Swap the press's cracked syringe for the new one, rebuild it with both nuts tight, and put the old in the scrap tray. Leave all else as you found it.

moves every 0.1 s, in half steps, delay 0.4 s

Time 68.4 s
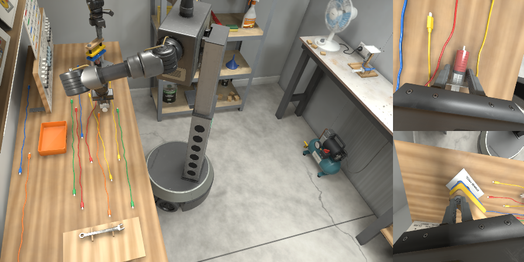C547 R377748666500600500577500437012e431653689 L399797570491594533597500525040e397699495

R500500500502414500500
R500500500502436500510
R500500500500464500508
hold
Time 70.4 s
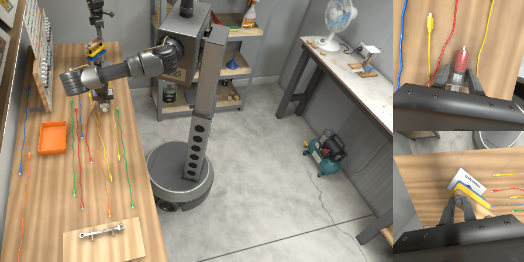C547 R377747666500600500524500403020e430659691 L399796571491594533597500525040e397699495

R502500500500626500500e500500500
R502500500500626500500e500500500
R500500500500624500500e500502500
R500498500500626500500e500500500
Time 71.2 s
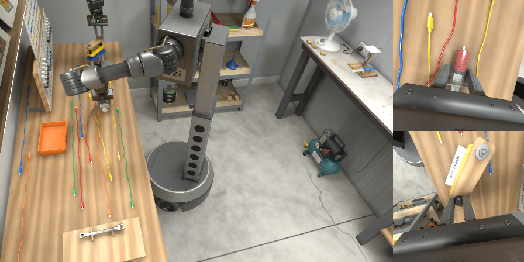C547 R377747666500600500400500498020e430659691 L399797571491594533597500525040e397699495

R500500500500624500500e500502500
R502500500500616500500e500504502
R500500500500576502500
R500500500
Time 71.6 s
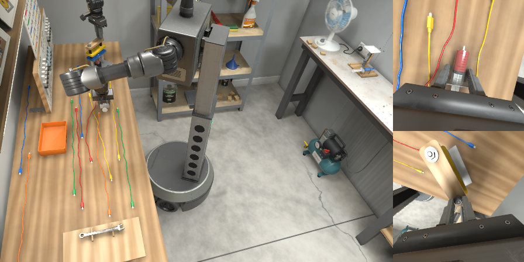C547 R377747666500600500436500577020e430659691 L399796570491594533597500525040e397699495

R500500500500504500500
hold
hold
hold
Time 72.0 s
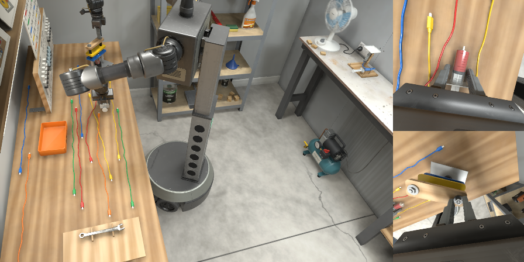C547 R377748666500600500497500600020e430660691 L399796571491594533597500525040e397699495

R502500500500500500488
hold
hold
hold
R500500500500494500500
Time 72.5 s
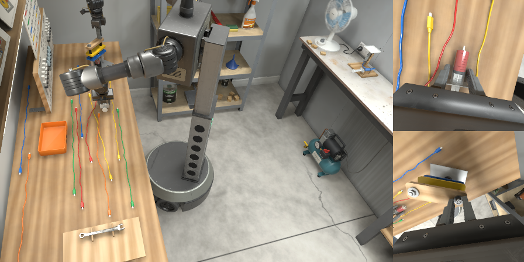C547 R377747666500600500497500600020e430660691 L399796571491594533597500525040e397699495

R500500500500470500495e502486496
R500500500500442500500
R500500500500410500500
R500500500500390500500
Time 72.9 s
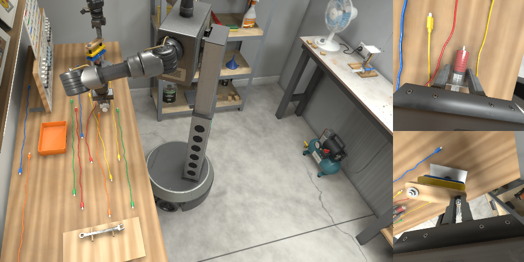C547 R377748666500600500498500600012e430660691 L399796571491594533597500525040e397699495

R500500498500378500500e500472484
R500500498500376500500e499484488
R500500498502376500500e500496496
R500500498502376500500
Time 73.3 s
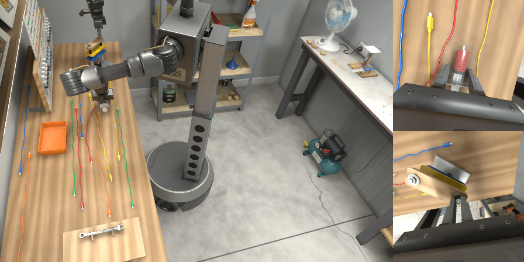C547 R377747666500600500452500587012e430656690 L399796571491594533597500525040e397699495

R500500498500378500500e500500500
R502500498500376500500
R502498498500376500500e500498500
R502498498500376500500e500504504
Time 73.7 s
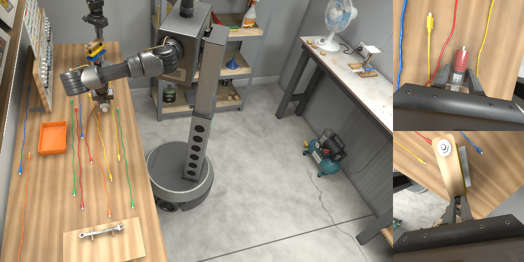C547 R377747666500600500402500518012e430653688 L399796571491594533597500525040e397699495

R502498498500378500500e498506502
R502498498500376500500e500500500 L502498500
R502500500500378500500e500500500
R502500500502378500500e500500500
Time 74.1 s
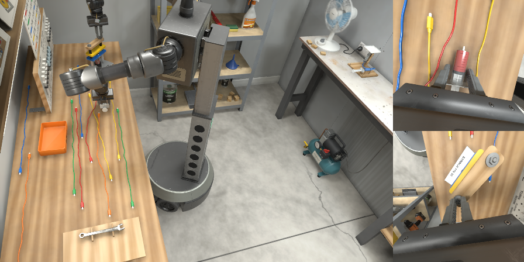C547 R377747666500600500423500436012e431653688 L399796571491594533597500525040e397699495

R502500500502376500500e500500500
R502500500500378498500e500502502
R502500500500376498500e500500500
R502500500500376500500e500498500
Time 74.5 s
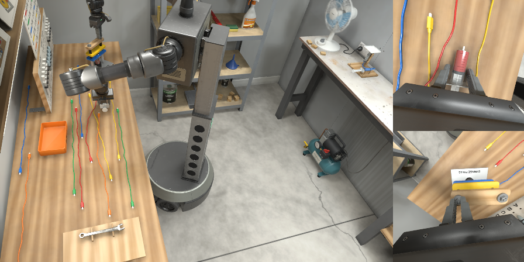C547 R377747666500600500501500400012e431653688 L399796571491594533597500525040e397699495

R502500500500378500500e500502502
R502500500500378500500e500502502
R502498500500384500500e498502500
R500500500502394500500
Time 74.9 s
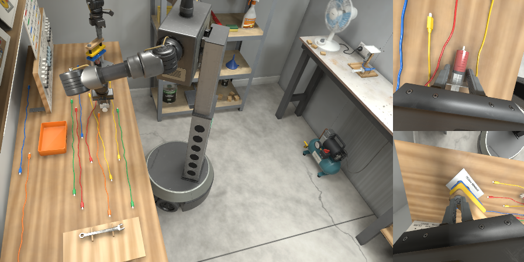C547 R377747666500600500570500429012e431653688 L399796571491594533597500525040e397699495

R500500500502416500500
R500500500502436500510
R500500500500464500508
R500500500500486500500
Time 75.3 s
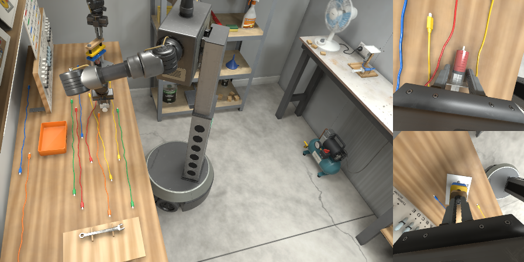C547 R377747666500600499599500516012e431653688 L399796571491594533597500525040e397699495

hold
R500498500500506500500
R500498500500536500500
R500500500500572500500
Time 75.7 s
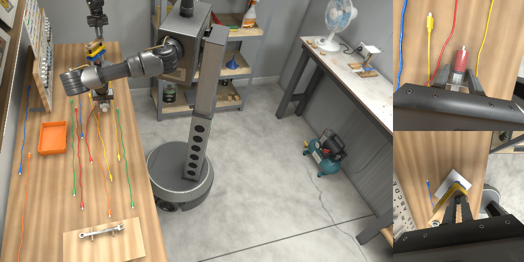C547 R377747666500600499585501552022e431651687 L399796571491594533597500525040e397699495

R500500500500602500500
R502500502500618500500
R500500502500624500500
R500500500500624500500
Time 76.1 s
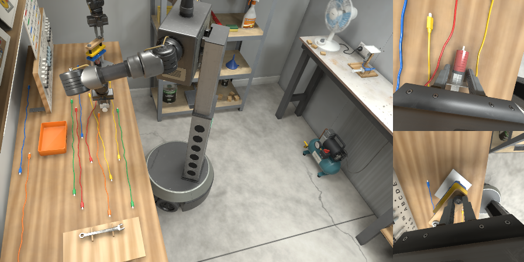C547 R377747666500600500593500538020e431652688 L399796571491594533597500525040e397699495

R500500498500624500500e499520506
R502500500500626500500e500508504
R502500500500624500500e500498498
R500500500500626500500e502496500
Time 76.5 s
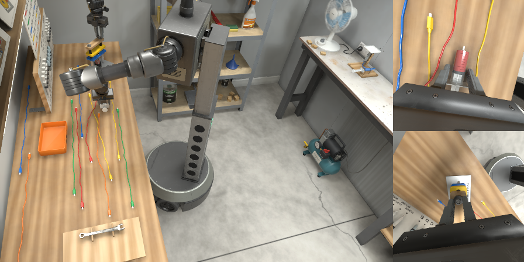C547 R377747666500600500590500457020e430658691 L399796571491594533597500525040e397699495

R500500500500624500500e500502500
R500500500500626500500e500500500
R500500500500624500500e500500500
R500500500500624500500e500498498
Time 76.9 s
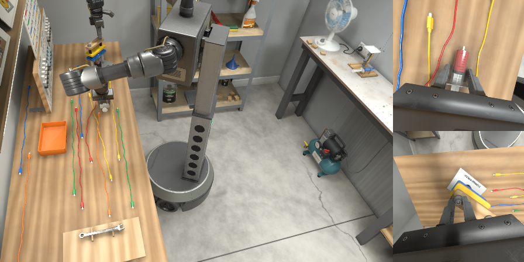C547 R377747666500600500534500406020e430659691 L399796571491594533597500525040e397699495

R502500500500626500500e500500500
R502498500500626500500e500500500
R500498500500624500500e500500500
R500500500500626500500e500502500
